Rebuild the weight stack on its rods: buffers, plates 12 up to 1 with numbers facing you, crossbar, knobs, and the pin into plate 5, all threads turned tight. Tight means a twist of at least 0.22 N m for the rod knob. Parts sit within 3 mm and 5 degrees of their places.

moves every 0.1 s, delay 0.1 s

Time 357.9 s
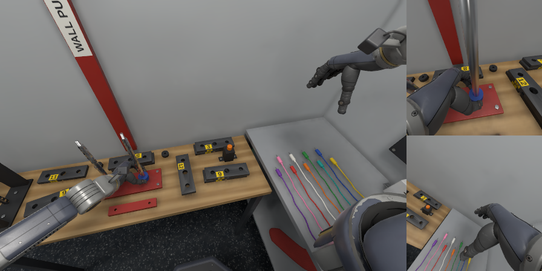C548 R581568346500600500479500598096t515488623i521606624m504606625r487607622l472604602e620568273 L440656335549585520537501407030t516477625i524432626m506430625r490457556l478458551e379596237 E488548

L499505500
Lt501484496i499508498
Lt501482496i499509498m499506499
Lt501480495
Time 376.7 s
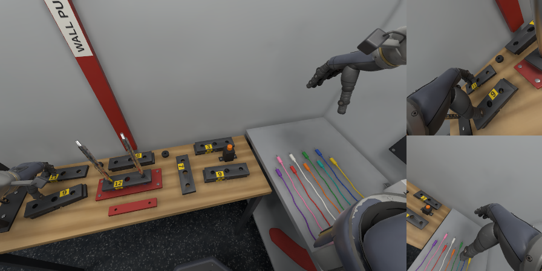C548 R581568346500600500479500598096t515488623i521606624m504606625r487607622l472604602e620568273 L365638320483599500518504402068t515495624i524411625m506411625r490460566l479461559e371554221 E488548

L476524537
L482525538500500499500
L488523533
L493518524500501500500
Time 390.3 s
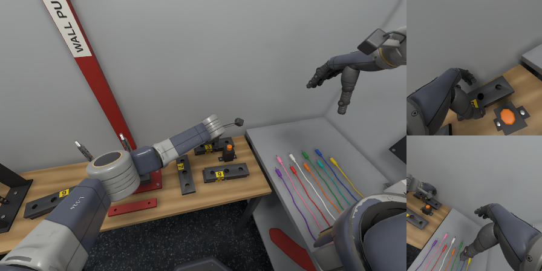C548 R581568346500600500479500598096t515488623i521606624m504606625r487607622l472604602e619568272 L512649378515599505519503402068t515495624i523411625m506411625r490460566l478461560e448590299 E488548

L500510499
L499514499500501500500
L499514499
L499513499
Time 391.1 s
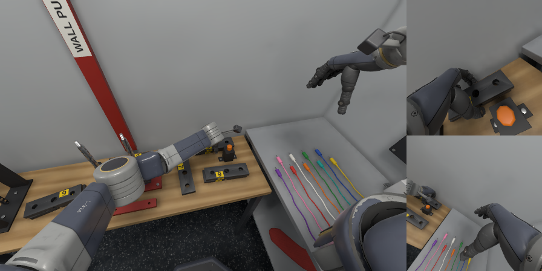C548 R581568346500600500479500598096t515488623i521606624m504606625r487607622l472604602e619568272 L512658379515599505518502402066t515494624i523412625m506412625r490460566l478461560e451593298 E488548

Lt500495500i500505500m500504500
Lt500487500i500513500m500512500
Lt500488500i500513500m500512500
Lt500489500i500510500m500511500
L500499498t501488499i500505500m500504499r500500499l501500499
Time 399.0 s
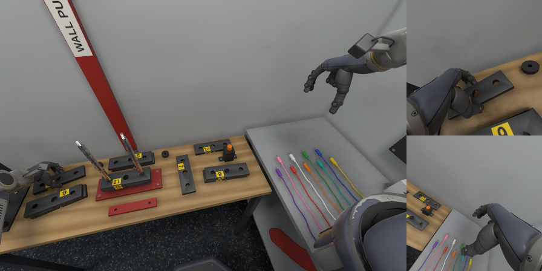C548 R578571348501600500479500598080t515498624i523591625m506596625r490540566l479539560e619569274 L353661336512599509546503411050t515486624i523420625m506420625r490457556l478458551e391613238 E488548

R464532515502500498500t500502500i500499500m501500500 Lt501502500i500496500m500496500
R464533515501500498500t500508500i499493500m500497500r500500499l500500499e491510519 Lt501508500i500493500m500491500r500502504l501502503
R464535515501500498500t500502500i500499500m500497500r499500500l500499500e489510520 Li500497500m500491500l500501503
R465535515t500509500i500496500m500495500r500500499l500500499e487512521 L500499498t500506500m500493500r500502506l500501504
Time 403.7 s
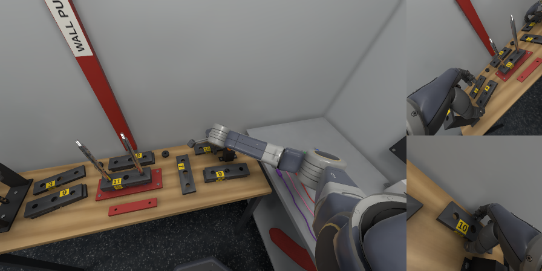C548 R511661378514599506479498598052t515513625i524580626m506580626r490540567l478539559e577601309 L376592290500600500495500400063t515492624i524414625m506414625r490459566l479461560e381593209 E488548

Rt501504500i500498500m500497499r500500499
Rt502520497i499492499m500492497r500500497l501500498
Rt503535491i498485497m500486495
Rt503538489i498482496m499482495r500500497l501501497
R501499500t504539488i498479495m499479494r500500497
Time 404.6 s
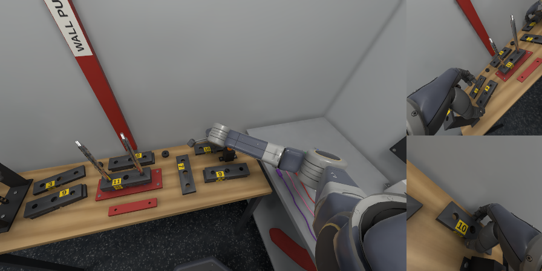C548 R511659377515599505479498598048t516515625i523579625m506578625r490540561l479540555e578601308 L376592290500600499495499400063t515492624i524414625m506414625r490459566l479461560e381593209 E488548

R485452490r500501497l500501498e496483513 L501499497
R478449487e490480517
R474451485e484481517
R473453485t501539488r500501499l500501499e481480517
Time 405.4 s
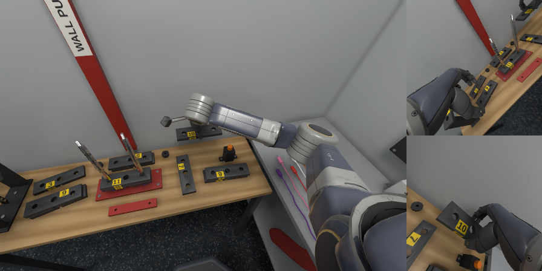C548 R494622368515599506479497598048t515515625i523578625m506578625r490541557l478542551e568586320 L376592290500600499495499400063t515492624i524414625m506414625r490459566l479461560e381593209 E488548

R474453484e472475512
R475453485e471474510
R475453485e470473508
R475454484e470471506
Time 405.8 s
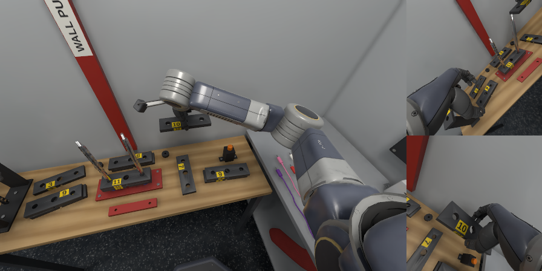C548 R480601361515599506479497598048t515515625i523578625m506578625r490542556l478542551e552572326 L376592290500600500495500400063t515492624i524414625m506414625r490459566l479461560e381593209 E488548

R472456483e468471503
R469461481e462476499
R463472478e459481496
R459484475e457485492
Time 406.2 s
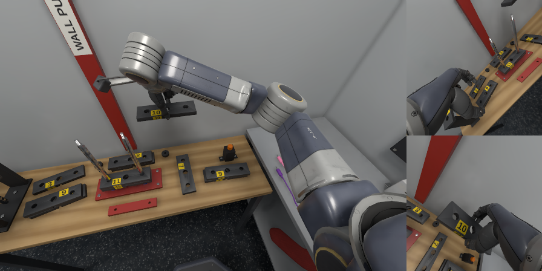C548 R469585354515599506479498598048t515515625i523578625m506578625r490542556l478542551e541563327 L377592290500600499495499400063t515492624i524414625m506414625r490459566l479461560e381593209 E488548

R456494474e457491489 Le499500502
R456498474e457493486 Le499498502
R456501473e456493482
R457500474t501539488i499480496r500501500e458493479
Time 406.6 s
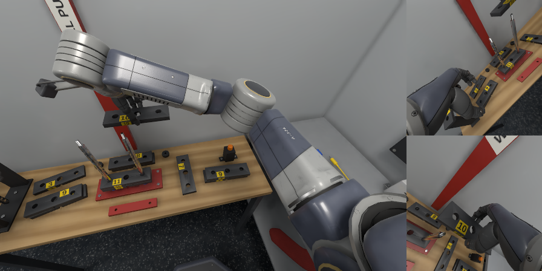C548 R447583342515599505479498598048t515515625i523578625m506578625r490542556l478542551e517558320 L377592290500600499495499400063t515492624i524414625m506414625r490459566l479461560e382593209 E488548

R461499476e462495478 Le499499501
R466499479e466495477
R475499484e476496482 Le500500501
R485498489e484496487
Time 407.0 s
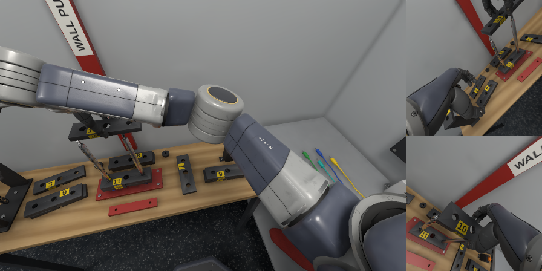C548 R431584334515599506479498598048t514515625i524578625m506579626r490543556l478542551e504556313 L377591290500600500495500400063t515492624i524414625m506414625r490459566l479461560e382592209 E488548

R494496495
R500496498
hold
hold
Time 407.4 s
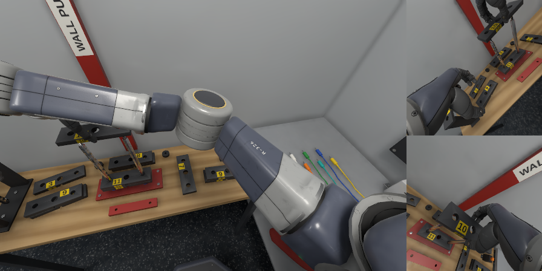C548 R426585331515599506479497598048t513515625i524578625m506579626r490543556l478542551e500556310 L377592290500600500495500400063t515492624i524414625m506414625r490459566l479461560e382593209 E488548

hold
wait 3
R502496498t504539488
hold
hold
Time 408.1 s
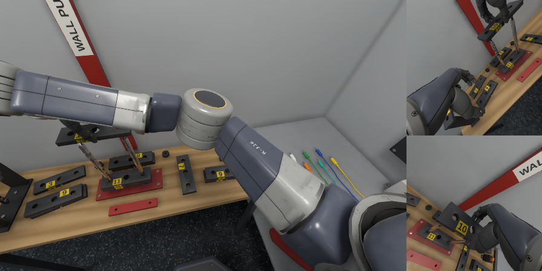C548 R426585331515599506479497598048t514515625i524578625m506579626r490543556l478542551e500556310 L377592290500600500495500400063t515492624i524414625m506414625r490459566l479461560e382593209 E488548

hold
R502501499499500499500
R502507499498501499500
R502513499
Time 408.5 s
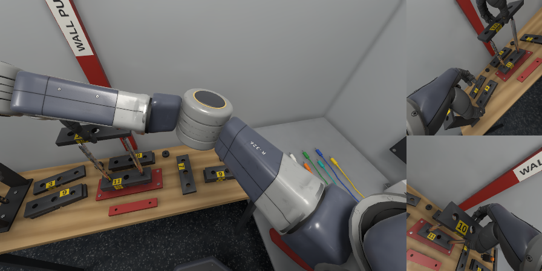C548 R427585331515599505479498598048t514515625i524578625m506579626r490543556l478542551e500556310 L377592290500600500495500400063t515492624i524414625m506414625r490459566l479461560e382593209 E488548

R501515499500500500500
R502516499
R502517499
R502524499
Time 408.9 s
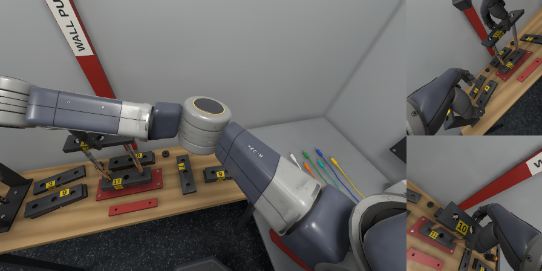C548 R427595331516599504480499598048t514515625i524578625m506579626r490543556l478542551e501563310 L377592290500600500495500400063t515492624i524414625m506414625r490459566l479461560e382593209 E488548

R502531499e502515501
R502538499e502519500
R501542498e502522498
R501545499e502522497
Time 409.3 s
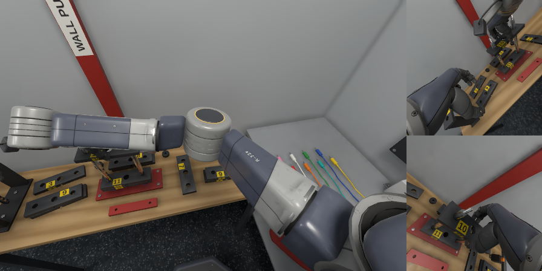C548 R427611331516599504480499598048t514515625i524578625m506579626r490543556l478542551e503572311 L377592290500600500495500400063t515492624i524414625m506414625r490459566l479461560e382593209 E488548

R501544499e502521496
R502544498e500522494
R501542498e499520493
R501534499e498516493
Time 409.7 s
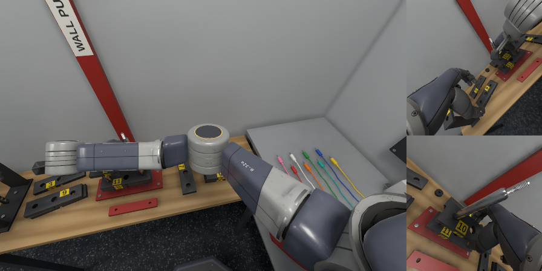C548 R427630331516599504480499598048t514515625i524578625m506579626r490543556l478542551e503580309 L377592290500600500495500400063t515492624i524414625m506414625r490459566l479461560e382593209 E488548

R502524499e498512494
R501514499e498505496
R501508499
R501501499
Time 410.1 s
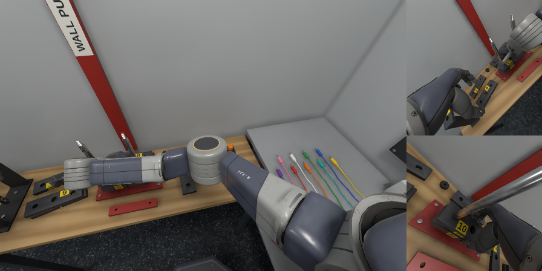C548 R427644331516599504480499598048t515515625i524578625m506579626r490543556l478542551e503586307 L377592290500600500495500400063t515492624i524414625m506414625r490459566l479461560e382593209 E488548

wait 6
R501498499t501521496i499490498m500490497 Lt500502500i500498500m500499500
Rt500499500i500499500m500499500
Rt500499500i500502500m500501500 Lt500501500
Rt500498500i500503500m500503500
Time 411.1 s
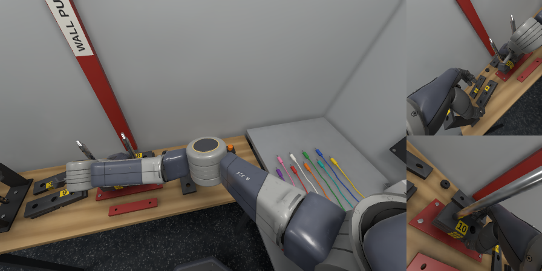C548 R426645332516599504480499598052t515512625i524579625m506579626r490543556l478542551e503586307 L377592290500600500495500400065t515494624i524413625m506413625r490459566l479461560e382593209 E488548

Rt500498500i500504500m500504500
Rt500492499i500507500m500507500r500499502l500499501
Rt500494500i500505500m500505500r500499504l500500503
Rt501497500i500502500m500502500r500499503l500499504
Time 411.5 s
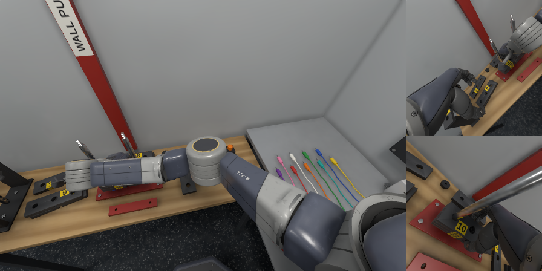C548 R426645332516599504480499598063t514507624i524586625m506586626r490542557l478541552e503586307 L377592290500600500495500400065t515494624i524413625m506413625r490459566l479461560e381593209 E488548

R501494499t501501500r500499506
R501484498r500499505l501498504
R503478490t500502500r500499505
R506478477500499500500r500500502l501499503
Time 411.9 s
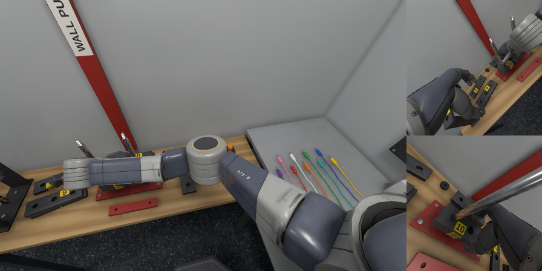C548 R426640331516599504480499598064t515507624i524586625m506586626r490541564l478540557e503584308 L377592290500600500495500400065t515494624i524413625m506413625r490459566l479461560e382593209 E488548

R512478466499498501500r500500501
R520479459499498502500r500500501e511499509
R530481460499497501500e515500511 L507501500
R538480466499497501500 L516504501
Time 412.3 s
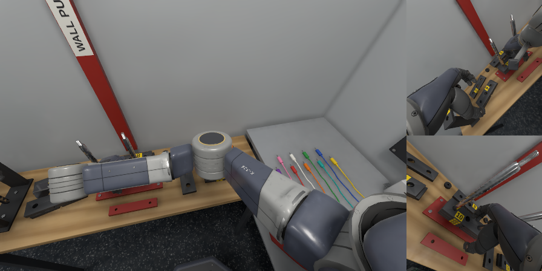C548 R433631316513599504477499597063t515508624i524586625m506586626r490540566l479539559e509584312 L377592290500600500495500400065t515494624i524413625m506413625r490459566l479461560e382593209 E488548

R544481476499497501500 L529509503501499501500
R549482486499497501500e533502517 L542514506
R552482494499497501500e538488522 L550517507500498502500
R553483501499498501500e542474524 L552518507
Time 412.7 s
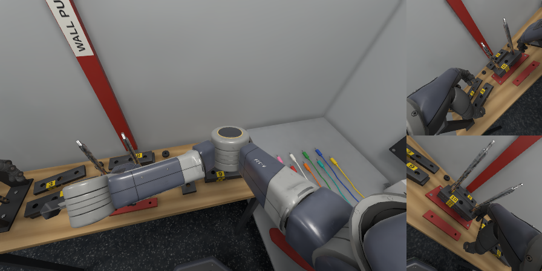C548 R449624307511599504472499596063t515508624i524586625m506586626r490540566l479539559e519585317 L388596292499600501496500400065t515494624i524413625m506413625r490459566l479461560e384598210 E488548

R553485506499498501500e548473521 L552517507500499501500
R553487509499498500500e554484515 L552517507500498501500
R553487511499498500500e557492508 L552518507500498502500
R553487512499498500500e561497502 L552518508500498502500
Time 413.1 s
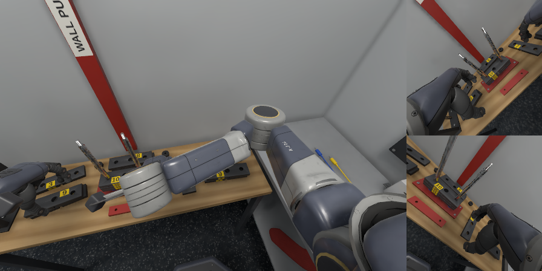C548 R472617309508600504469499595063t515508624i524586625m506586626r490540566l479539559e540576326 L411604295497600500499500400065t515494624i524413625m506413625r490459566l479461560e385602215 E488548

R552486512499497501500e566497495 L552518509500498501500
R552486511499497501500e570497488 L552518509500498501500
R552487511499498501500e572497479 L551518511501498502500
R552487512499498501500 L550518513501498502500
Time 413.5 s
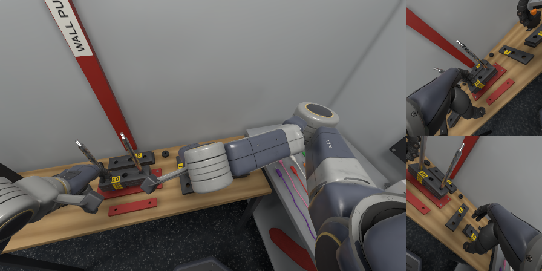C548 R494611314507600503465500594063t515508624i524586625m506586626r490540566l479539559e569575324 L434613299494600500502500400065t515494624i524413625m506413625r490459566l479461560e384604234 E488548

R552486512499498501500 L550518514500498501500
R552486512500498501500 L550518516500498501500
R551487511500498501500e558508439 L549518518501499502500e535503553
R551487511499498501500 L548518519501499502500e538501547
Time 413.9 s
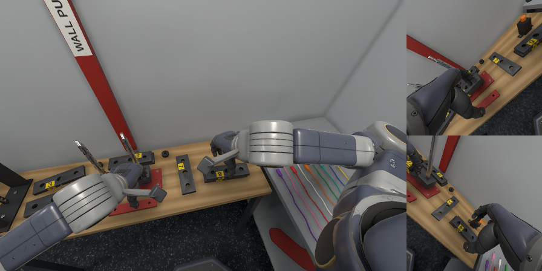C548 R520605320504600502461500592063t515508624i524586625m506586626r490540566l479539559e606577297 L458622307492600501505501400065t515494624i524413625m506413625r490459566l479461560e398606266 E488548

R552486512499498501500 L548518520500498501500e540501540
R552486512500498501500 L547517521500498501500e541501534
R551486512500498501500 L546517523501499501500e541499529
R550486511499497501500 L545517524501499501500e541498525
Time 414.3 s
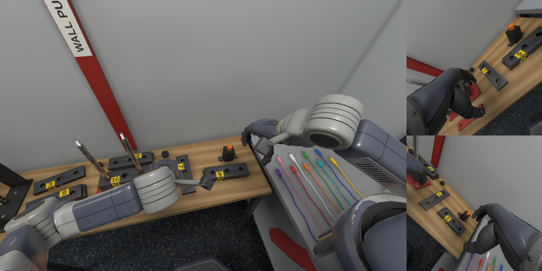C548 R540600325502600501459500591063t515508624i524586625m506586626r490540566l479539559e616582276 L476629315489599500508501400065t515494624i524413625m506413625r490459566l479461560e411606280 E488548

R550487511 L544517525501499501500e541496521
R549487511500498500500 L545517526501499501500e542494518
R541489509500498501500 L545517526500498500500e543492516
R529492506 L544517526500498500500e544491513
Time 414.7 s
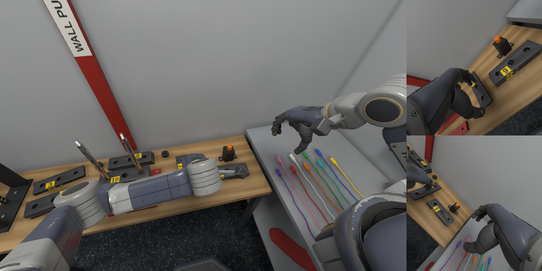C548 R564593331500600500455500589063t515508624i524586625m506586626r490540566l479539559e618585258 L499638328486599500510502401065t515494624i524413625m506413625r490459566l479461560e435604291 E488548

R516495503500499500500 L543516525501499501500e545490510
R506497500 L542516525501499501500e546489507
L536514521e541489503
L527509515501499499500
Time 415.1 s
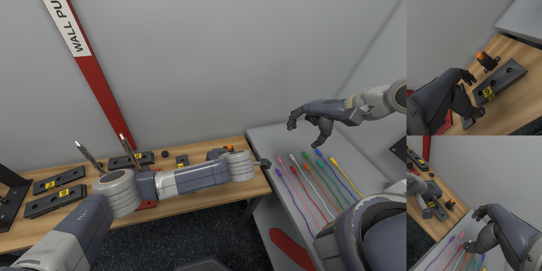C548 R571591332499600500454500589063t515508624i524586625m506586626r490540566l479539559e618584257 L516645338483599500513502401065t515494624i524413625m506413625r490459566l479461560e451600294 E488548

L515504509
L505501503
hold
hold
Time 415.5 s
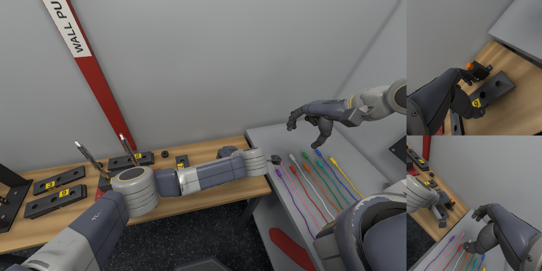C548 R570592332500600500454500589063t515508624i524586625m506586626r490540566l479539559e618585257 L524649343484599501514503401065t515494624i524413625m506413625r490459566l479461560e459598294 E488548

hold
hold
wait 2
R498500498 L498500499
R497500498 L497500499
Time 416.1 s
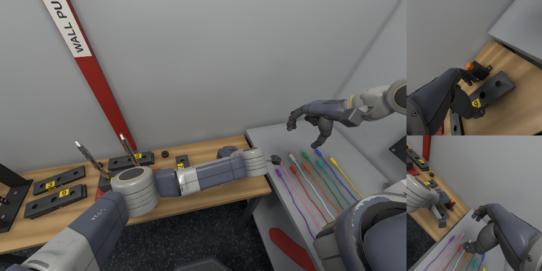C548 R570592332500600500454500589063t515508624i524586625m506586626r490540566l479539559e618585257 L524649343484599501513503401065t515494624i524413625m506413625r490459566l479461560e459598294 E488548

L498499499
R499499499
hold
L499500499
L499505500
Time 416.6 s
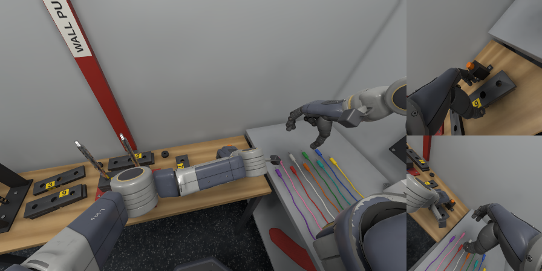C548 R570592332500600500454500589063t515508624i524586625m506586626r490540566l479539559e618585257 L524649343484599501513503401065t515494624i524413625m506413625r490459566l479461560e459598294 E488548

L498510500
L499513499
L499514500
L499513499
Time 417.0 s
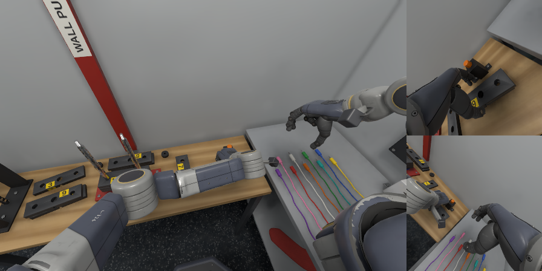C548 R570592332500600500454500589063t515508624i524586625m506586626r490540566l479539559e618585257 L524653343484599501513503401065t515494624i524413625m506413625r490459566l479461560e459600293 E488548

L500511498
L499506499
hold
hold
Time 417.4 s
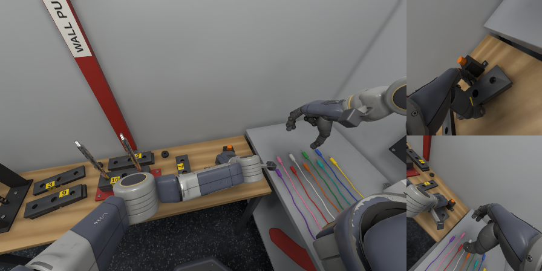C548 R570592332500600500454500589063t515508624i524586625m506586626r490540566l479539559e618585257 L523658343484599501513503401065t515494624i524413625m506413625r490459566l479461560e459601292 E488548

hold
Lt500492500i500508500m500507500
Lt500488500i500512500m500512500
Lt500488500i500512500m500512500
Lt500499500i500501500m501500500
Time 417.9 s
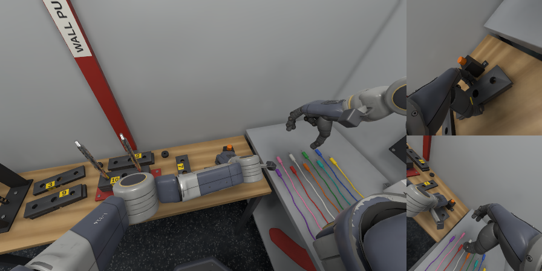C548 R570592332500600500454500589063t515508624i524586625m506586626r490540566l479539559e618585257 L523658343484599501513503401051t515487625i524421626m506421626r490459566l479461560e459601292 E488548

Lt501488498i499505499m500505498r500500498l500499499
L500500498t502473495i499512498m500512497r500500497l500500497
Lt503462489i498519496m499518495r500500497l501500497
Lr500500497l501499497
L500496499t503462489i498521496m499520495r500500497
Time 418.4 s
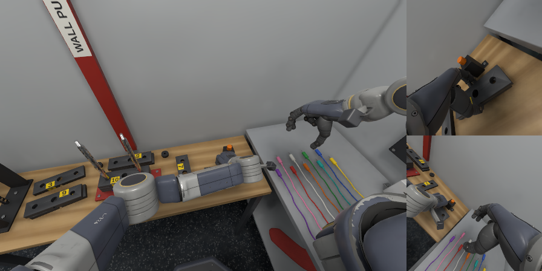C548 R570592332500600500454500589063t515508624i524586625m506586626r490540566l479539559e618585257 L523658343484599501513503401048t516484624i524421625m506421625r490460563l479461557e460601292 E488548

L499489499r500500497l500500498
L497480499m500520494r500500497l500500498
L493468498500500500500e491489509
L485457494t502461488r500499497l500499498
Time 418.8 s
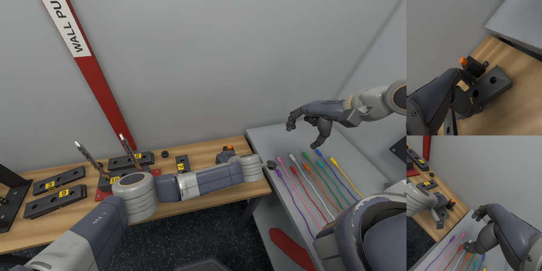C548 R570592332499600500454500589063t515508624i524586625m506586626r490540566l479539559e618585257 L522653342484599500513503401048t516485625i523422625m506422625r490460560l479460554e457599293 E488548

L473455490
L465457488500499500500
L462459487r500499498l500499498
L462458486500499500500e469494503
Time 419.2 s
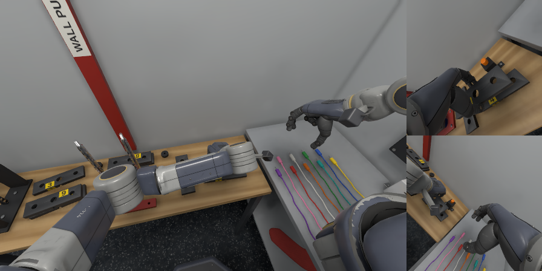C548 R570592332500600500454500589063t515508624i524586625m506586626r490540566l479539559e618585257 L510635338484599501514503401048t516485625i524422625m506422625r490459557l478459552e444598295 E488548

L462459486e470492502
L463459487e473491502
L463459487499499501500e475489502
L463459487499498500500e470477505
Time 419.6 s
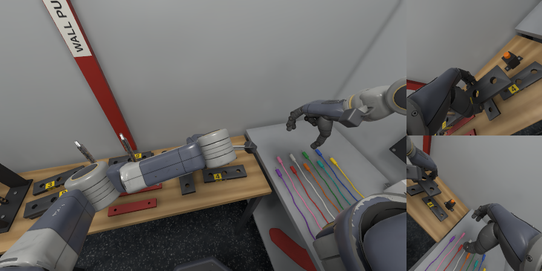C548 R570592332500600500454500589063t515508624i524586625m506586626r490540566l479539559e618585257 L496621334484599501515503401048t516485625i524422625m506421625r490458556l478458551e434596296 E488548

L463458487e461457508
L461459486500499501500e457447505
L460461487500499501500t501461488r499499500e457450497
L460462489500498500500e459452490
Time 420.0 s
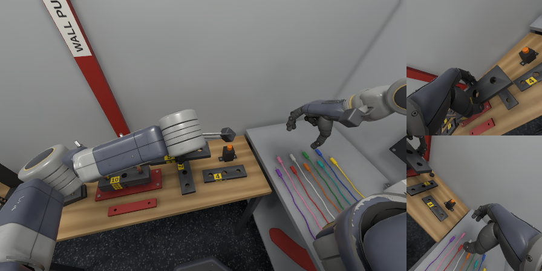C548 R570592332499600500454500589063t515508624i524586625m506586626r490540566l479539559e619585257 L477602327484599501516503401048t516485625i524422625m506422625r490458556l478458551e413575297 E488548

L458464491e456452481
Re500499502 L455467494e453455470
L452471497499499500500e453456461
L450477500500498500500e456461453
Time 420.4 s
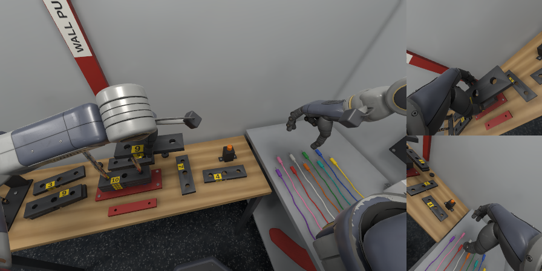C548 R570592332500600500454500589063t515508624i524586625m506586626r490540566l479539559e619585257 L458589325484599500518503402048t515485625i524422625m506421625r489457556l478458551e393555284 E488548

L449482505e462474451
L450489508500499499500e470493456
L454494511e479505466
L463498511500499500500e486509477
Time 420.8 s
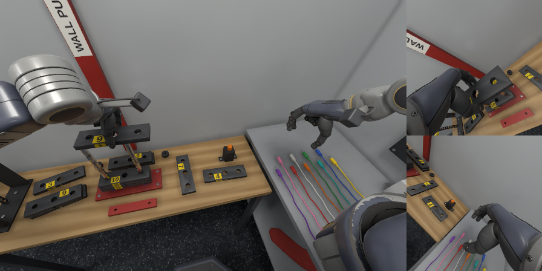C548 R570592332500600500454500589063t515508624i524586625m506586626r490540566l479539559e619585257 L438583327484599499520503402048t515485625i524422625m506421625r489457556l478458551e382549269 E488548

L475500508e492507486
L487499504
L496497501
hold
